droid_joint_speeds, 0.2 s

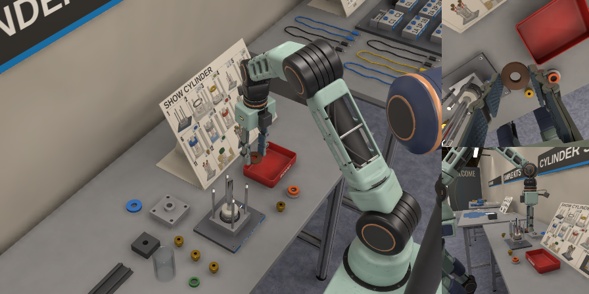R joints 3 33 -30 102 20 51 -22, 467 -216 157, -1 0 -100, -33 -94 1, 44. Torso joints 372. Camera -104 858 1289, 40 -62 -67, -85 -53 -1

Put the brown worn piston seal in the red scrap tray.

[0.42, 0.49, 0.05, -0.33, 0.27, -0.08, 0.01, 0.75, 0.000]
